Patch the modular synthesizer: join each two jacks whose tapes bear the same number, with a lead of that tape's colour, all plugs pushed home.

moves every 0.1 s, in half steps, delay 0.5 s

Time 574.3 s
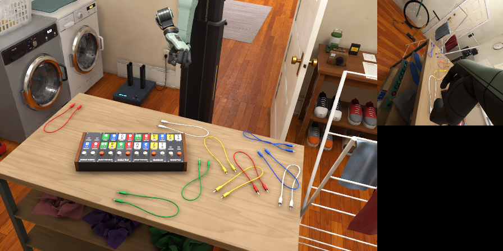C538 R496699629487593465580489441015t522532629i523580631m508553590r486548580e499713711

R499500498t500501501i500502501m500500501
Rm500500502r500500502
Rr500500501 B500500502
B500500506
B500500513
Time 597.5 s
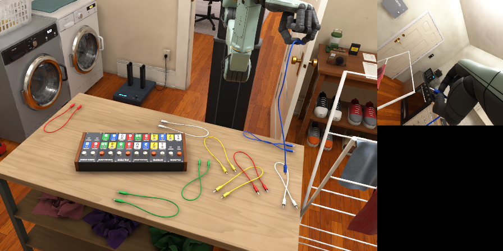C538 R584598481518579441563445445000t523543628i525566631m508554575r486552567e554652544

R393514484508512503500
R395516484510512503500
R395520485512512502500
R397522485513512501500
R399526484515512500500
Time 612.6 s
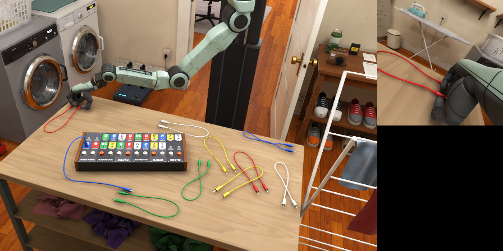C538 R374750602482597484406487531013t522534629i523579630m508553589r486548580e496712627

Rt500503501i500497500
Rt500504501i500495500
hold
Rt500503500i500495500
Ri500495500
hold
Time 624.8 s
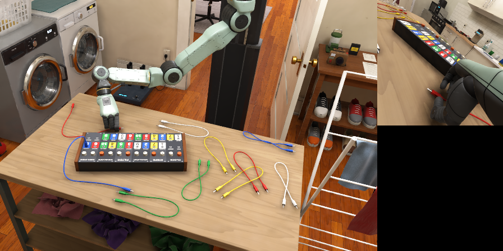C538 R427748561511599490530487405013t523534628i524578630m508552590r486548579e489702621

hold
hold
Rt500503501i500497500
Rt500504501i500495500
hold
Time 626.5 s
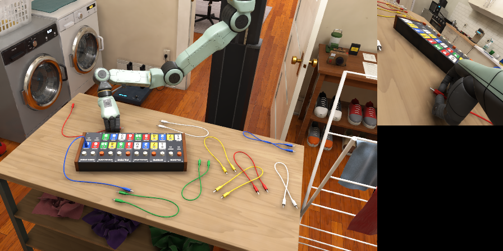C538 R428750562511599490530487405000t522540629i525567631m508552590r486548579e489703621

R500502500m500500496r500500497
Rm500500496r500501497
Rm500500496r500501497
hold
Rm500500496r500501497
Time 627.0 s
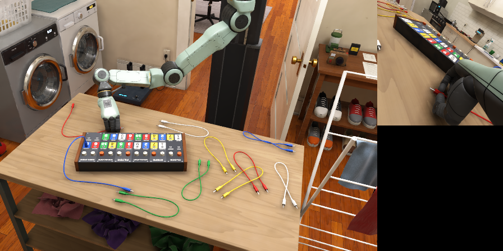C538 R428751561511599490530487405000t523543627i526566630m508552585r486548575e489703621

hold
R500488500t503521489i504479486m500501498r500501498
R500464500499500503500t503523487i504478484m500502499r500502498
R494434502497498508500t504524487i505477484m500502499
R486410508496498512500t504524486i505476483
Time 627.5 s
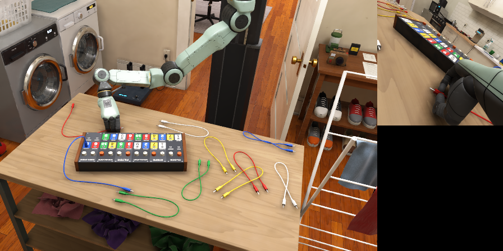C538 R428751561511599490530487405000t523543627i526566630m508552579r486549571e489703621

R469394514495498515500
R452390521494498517500
R441394525493498520500
R436396528492498523500
R434398528490496523500
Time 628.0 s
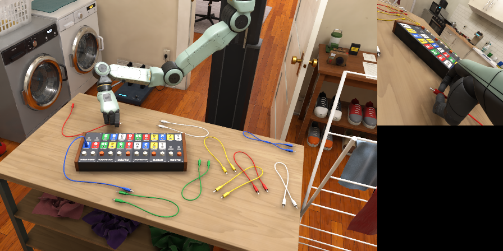C538 R427741562507599489531487406000t522543628i525566631m508554576r486552567e489703621

R434398528491496525500
R434400528491498525500
R436398528489498526500
R440394528489498526500
R446390526489498526500
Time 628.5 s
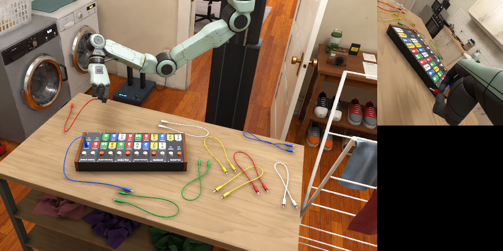C538 R412711568489598482535487407000t522543628i525566631m508554576r486552567e480693623

R456386520488498524500
R469382514490498523500
R480378510491498521500
R489378504490498519500
R494386502491498516500
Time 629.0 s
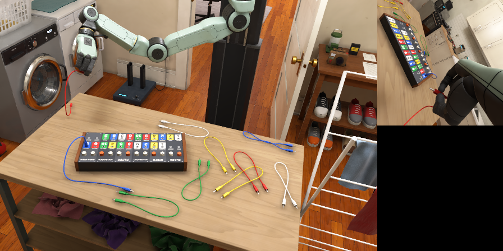C538 R393682575467590472541487410000t522543628i525565631m508554576r486552567e470676629

R499398503494500513500
R504420499497500508500
R508448493
R516466485
R523472478
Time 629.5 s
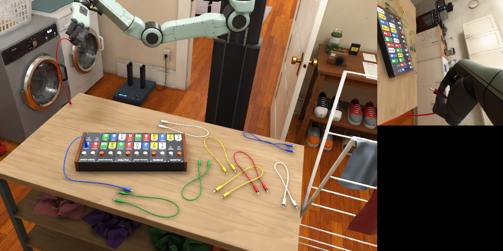C538 R386652578452580464545487412000t522543628i525565631m508554576r486552567e464659632

R532470468499500503500
R544470459
R554472451498498501500
R562474443497498499500
R567478435497498497500
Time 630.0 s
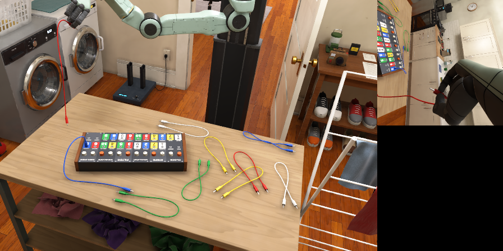C538 R388632576447576461546487412000t522543628i525565631m508554576r486552567e462648632

R575478428497498497500
R581478423497498497500
R588482418496498495500
R592486412496498491500
R597486408497496488500
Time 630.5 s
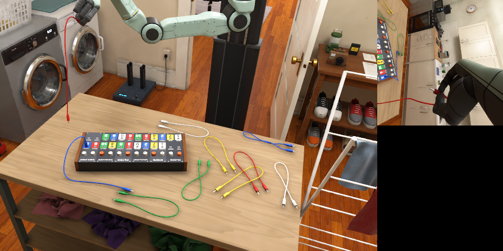C538 R401624563447575460547486413000t522543628i525565631m508554576r486552567e464650624

R598488405499496487500
R600492405501496487500
R602494404500496485500
R603496401502498482500
R602500404503498481500
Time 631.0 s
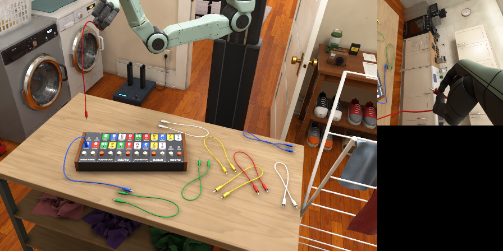C538 R425619540451576457547481414000t522543628i525565631m508554576r486552567e469654607

R598502405505496481500
R595506409507496480500
R591508410510496481500
R588512413510496481500
R582512420512498480500
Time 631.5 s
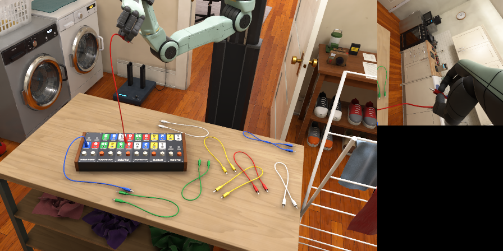C538 R454618513464583457546476415000t522543628i525565631m508554576r486552567e481654585

R575516428512498482500
R568518432513498484500
R560520440513498484500
R552522447513498484500
R535518464511498489500
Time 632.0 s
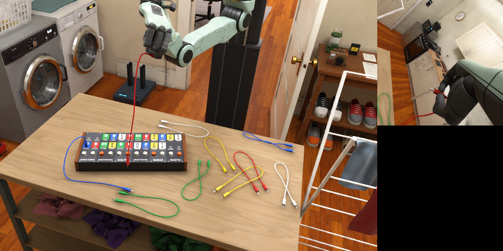C538 R480621489482592465544475414000t522543628i525565631m508554576r486552567e497649567

R514508486
hold
R497498503
hold
hold
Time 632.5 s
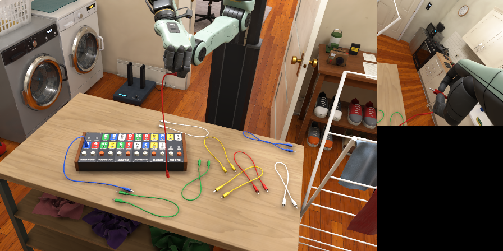C538 R498626472497597478542481411000t522543628i525565631m508554576r486552567e509642557

hold
hold
hold
R510508487504502494500
R521520477509502490500
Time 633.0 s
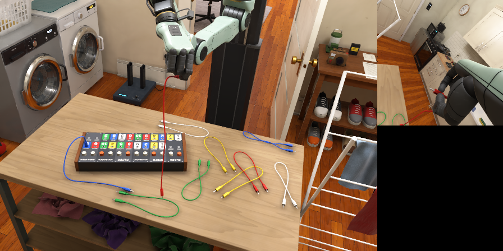C538 R499627472498598479542481411000t522543628i525565631m508554576r486552567e511641557

R521526477509500490500
R514530486508500493500
R497554499504498499500
R482580509500496504500
R467598515497494510500
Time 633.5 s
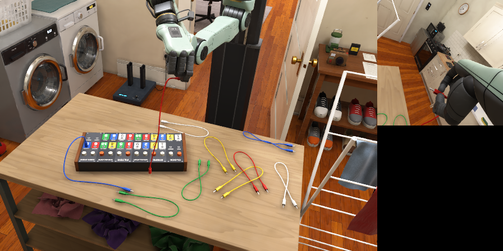C538 R500628470501598481541482411000t522543628i525565631m508554576r486552567e511641556

R454604520497492514500
R440598528496490517500
R428586535496490517500
R419574539496490517500
R409566542495488519500
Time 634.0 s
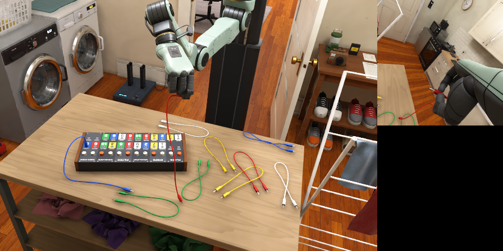C538 R500644469502599485543485411000t522543628i525565631m508554576r486552567e512648556

R405560542495488519500
R402556541493488520500
R403554543493488520500
R403552543492488518500
R403556543490488519500
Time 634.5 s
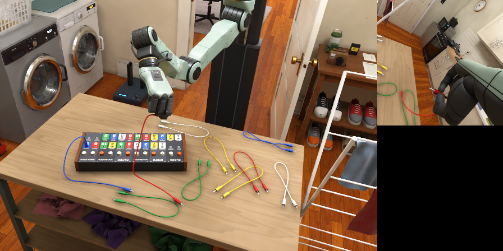C538 R480668477488597480553489416000t522543628i525565631m508554576r486552567e507667565

R403558543490488519500
R407564541490490519500t505524487i506476482
R410568538490490517500
R413574536491490516500
R415574536491492514500
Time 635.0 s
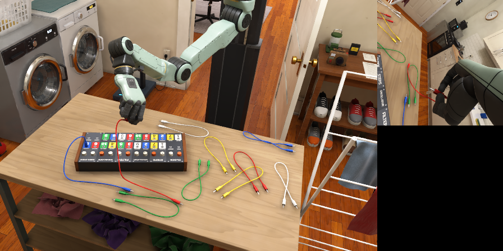C538 R453683488474592470564493424000t522543628i525565631m508554576r486552567e497675576

R418578537493492514500
R427578538490494513500
R452572543485496517500
R477566546480500521500
R494554539478500520500
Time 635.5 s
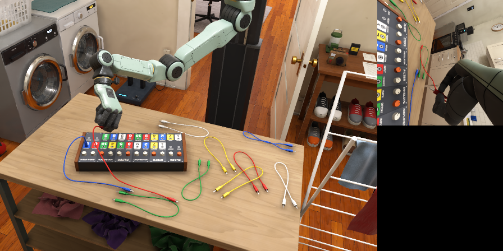C538 R427702499464584459572498431000t523543629i525566631m508554576r486552567e489678588

R500542526481500516500
R501526513489500511500
R501510504
R500500500
hold
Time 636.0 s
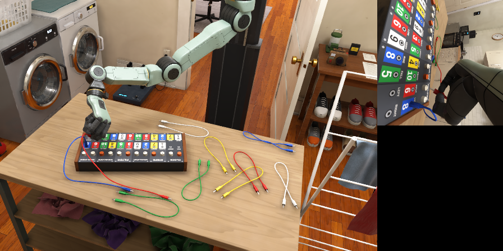C538 R413721509454571447575499434000t523543629i525566631m508554576r486552567e486686599

hold
hold
hold
hold
hold
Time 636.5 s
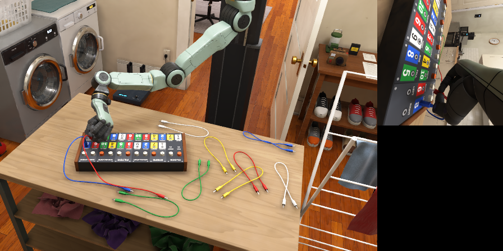C538 R412726512450564442575499434000t523543629i525565631m508554576r486552567e490696604

R501504504487502510500
R504506505473502519500
R505510507468502523500
R502508506467502526500
R505512507467500526500
R505512507470500523500
R504512505482502514500
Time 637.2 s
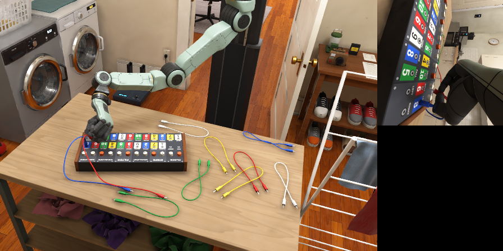C538 R412725512448561440575499434000t523543629i525565631m508554576r486552567e491698605

R503510501
R502508499
R500510500
R500510500
R500508500
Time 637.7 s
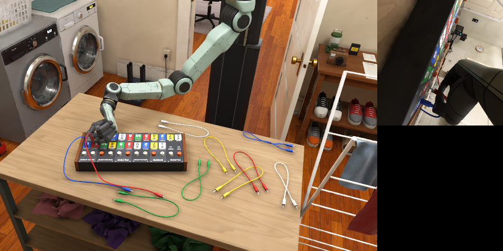C538 R413727513437528427575496434000t523543629i525565631m508554576r486552567e501711613

R500508500500498500500
hold
R500506500500500500500
hold
hold
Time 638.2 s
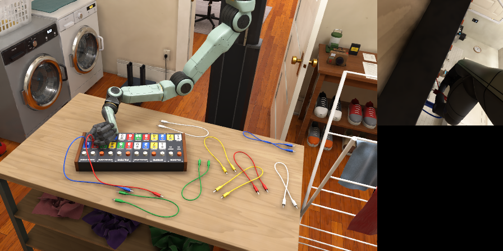C538 R413729513436525427575496434000t523543629i525565631m508554576r486552567e502712613

R503506503
R505510502
R505516502
R503522503
R503524501
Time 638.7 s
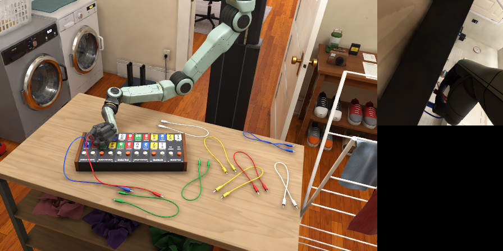C538 R413729513437524426575496434000t523543629i525566631m508554576r486552567e502712613

R503526501
R501530502
R500530500
R500528500t505524485i506476482
hold
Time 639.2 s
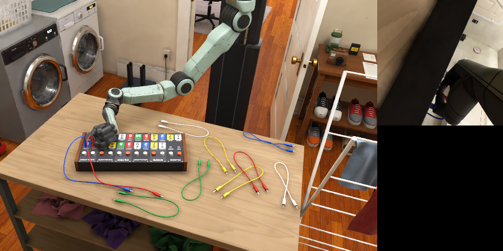C538 R413731513437524426575496434000t522543629i525566631m508554576r486552567e502712614

R500522500
hold
hold
R500510500t503513493i503487492
R500500500500500500500t501500500i500499500
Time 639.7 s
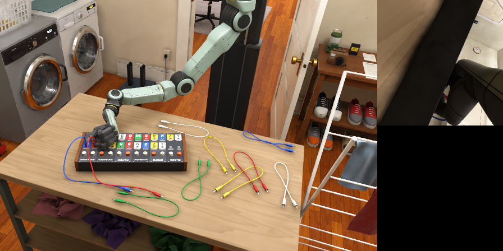C538 R414732513437523426575496434000t521544628i525566631m508554576r486552567e502712614

R500500500t500499500i500501500
R500500500
Rt500499500i500501500
hold
Rt500495499i500505499m500500501r500500501
Rt501490501i499511498m500499506r500498505
Rt501488501i499513498m500498509r500499506
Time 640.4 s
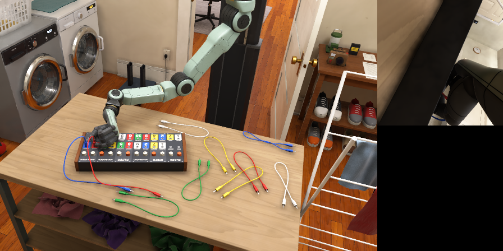C538 R414732514436523426575496434000t521542629i524568632m508554576r486552567e503713614

Rt501494500i499507499m500498509r500499506
Rt500500499i499502500m500500507r500499506
Rt500503500i500499501m500500505r500499505
Rr500498505
Ri500499500
Rt500501500
R508488510
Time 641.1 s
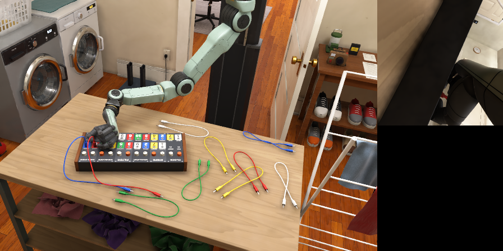C538 R414732513436523426575496434016t522531629i523580630m508552584r486551573e503713614

R523468525
R543450532499498498500
R562438527501496497500
R585448509502490493500
R608470492506484487500
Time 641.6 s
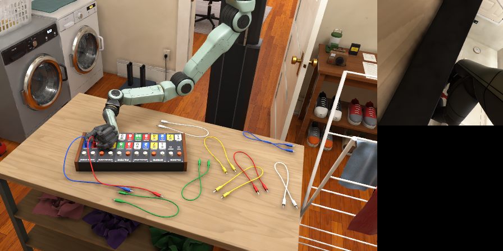C538 R414732513436523426575496434013t522534629i523579630m508552589r486548579e503713614

R622488482511482479500
R627494478516480474500
R627498478521480470500
R627500478527482466500
R624504477533484463500
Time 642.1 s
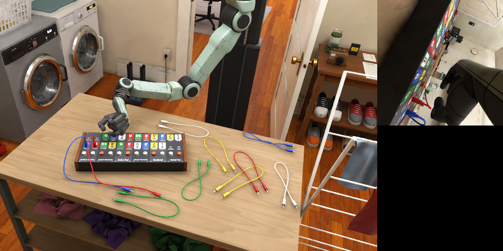C538 R428720520440526425577494436012t522534629i523579630m508552589r486548579e512721619

R626508476538484461500
R625510474543486462500
R623512475548490464500
R623518475551490465500
R623522475552490469500
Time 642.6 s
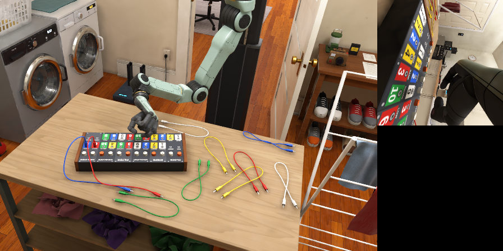C538 R463719515461551423584484447012t522534629i523579630m508552589r486548579e522726617

R621524474554492472500
R621526474554492474500
R612534477549490478500
R592544483539490485500
R560550489527494492500
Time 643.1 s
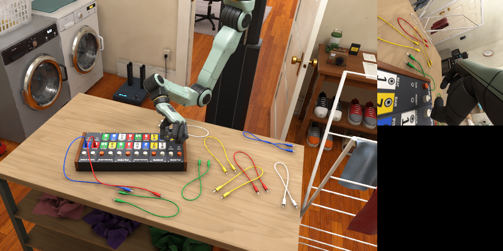C538 R498724509492586450582478447012t522534629i523579630m508552589r486548579e525722605

R526552496
R504540499
R498518501499500498500
hold
hold
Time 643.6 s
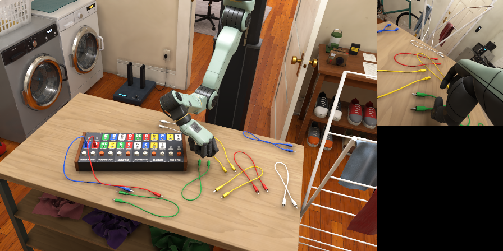C538 R529734505513599495582486445012t522534629i523579630m508552589r486548579e532716589

hold
R506516509498494501500
R511532517498490501500
R511534517498492501500
R507524512
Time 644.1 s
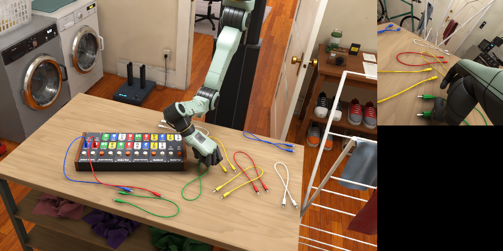C538 R533742505516599501583488445012t522534629i523579630m508552589r486548579e534717589

R503520507500500500500
R502520506
R501522504t501498501
R501522502
Rt502496502
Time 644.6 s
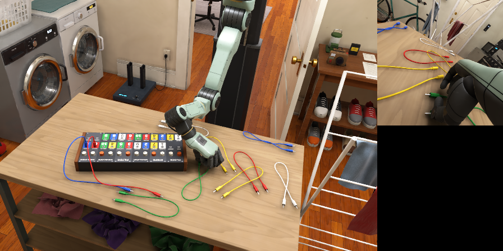C538 R535748508515599500586487450012t522534629i523579630m508552589r486548579e535719591

Rt502496503
Rt503495503
hold
Rt503495503
hold
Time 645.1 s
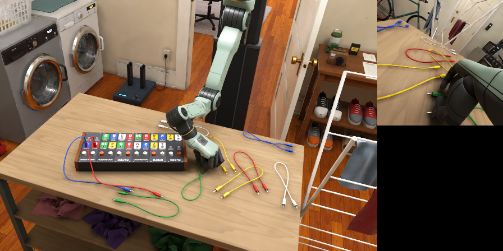C538 R535748508513599501586489450010t521536627i523579630m508552589r486548579e536719592

R503516503t503495504
R506512500t503494504
R508514499
R508516499
R507520502
R504522500
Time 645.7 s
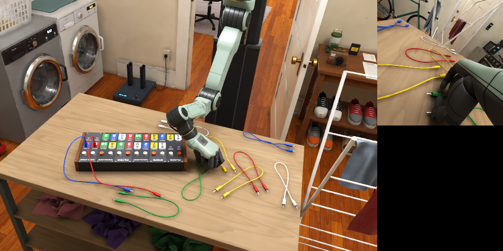C538 R535748508512599501586490450011t522535627i523579630m508552589r486548579e536719592

Rt502498501
hold
R499522503
Rt500498500
hold
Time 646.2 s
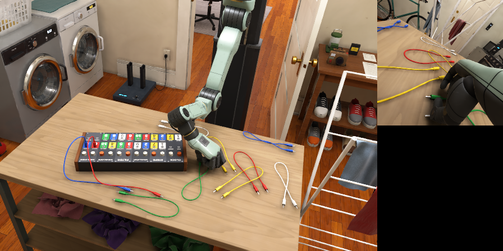C538 R537748507513599501586489450014t523532630i523579630m508552589r486548579e536719591

Rt500498501
hold
Rt499500501i500499500
R501514504t499504500i501495500
R501510502t499505500
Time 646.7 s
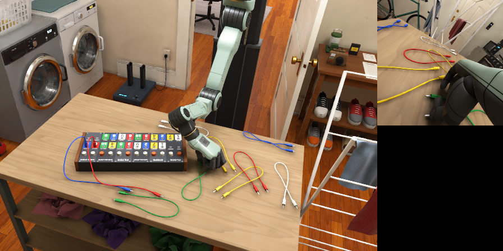C538 R537748507512599501586490450013t524533629i523579630m508552589r486548579e537719591

R500508500i501495500
R500506500t499498500i500495500
R500504500i500495500
Ri500495500
Ri501495500
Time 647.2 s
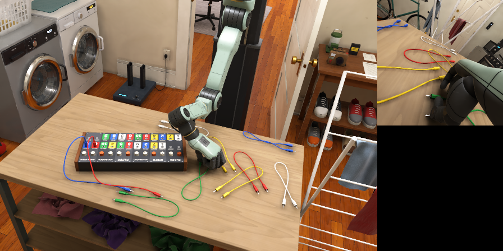C538 R537748507512599501586490450011t523534628i523578630m508552589r486548579e537719591

R500504500i501495500
R500502500i500495500
Ri499500500
Rt501505499i501497498m500500499r500500499
Rt501511497i502492495m500500497r500500497
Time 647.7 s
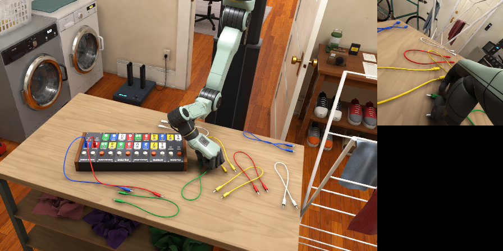C538 R537748508514599501586488450007t522535628i524570630m508552589r486548579e536720592

Rt502516494i503486492m500500496r500500496
Rt501515494i502487493m500500496
Rt501512496i501491496m500500496r500500497
R500502500t501508498i501495498m500500496r500500497
Rt500503500i500499501m500500496r500500497
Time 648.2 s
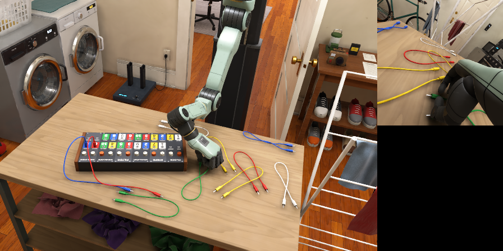C538 R537748508514599501586488450004t522535628i525565630m508552589r486548579e536720592

Rt500499501i499503502m500500496r500501497
Rt500498501i499504502m500500496r500501497
Rm500501498r500501498
Rt500501500i500499499m500501501r500501500
R502504499t501508497i502492495m500500503
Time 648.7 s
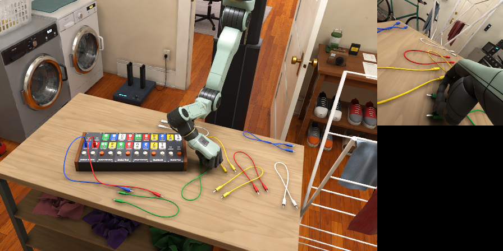C538 R537748508515599501586487450000t523545627i527558628m508552583r486548574e536720592

Rt502514493i503486491m500500501r500501500
Rt501510495i501490493m500500497r500501497
Rt500505498i498495497
Rt501500500i500499499m500500497r500501497
Rt500496502i500503502m500501497r500501497
